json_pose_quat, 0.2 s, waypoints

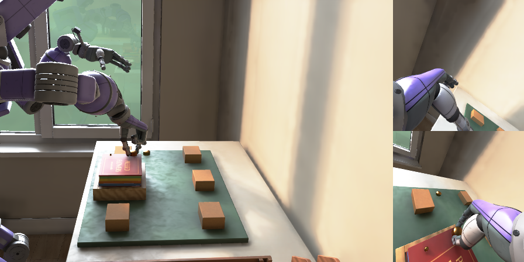R 499 -135 106, -1 0 -100, 88 47 -1, 9, tips 14 31 124, 16 64 125, 7 44 68, -10 40 61. L 504 267 309, 39 -80 -45, -90 -44 0, 96, tips 15 12 123, 21 -106 124, 4 -106 125, -13 -107 122. Base. Camera 262 -1482 625, 30 90 -31, 95 -30 5
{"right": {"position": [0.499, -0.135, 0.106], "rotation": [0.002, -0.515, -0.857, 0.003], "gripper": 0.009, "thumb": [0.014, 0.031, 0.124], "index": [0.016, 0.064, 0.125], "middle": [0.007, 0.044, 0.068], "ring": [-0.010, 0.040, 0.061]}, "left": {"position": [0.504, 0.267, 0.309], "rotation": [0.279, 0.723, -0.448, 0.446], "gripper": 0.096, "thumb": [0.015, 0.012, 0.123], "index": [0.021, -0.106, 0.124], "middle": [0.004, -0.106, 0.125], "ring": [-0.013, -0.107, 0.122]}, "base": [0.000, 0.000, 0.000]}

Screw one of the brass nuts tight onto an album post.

{"right": {"position": [0.500, -0.136, 0.106], "rotation": [0.002, -0.682, -0.731, 0.003], "gripper": 0.000, "thumb": [0.017, 0.043, 0.121], "index": [0.017, 0.051, 0.121], "middle": [0.007, 0.044, 0.066], "ring": [-0.010, 0.041, 0.058]}}
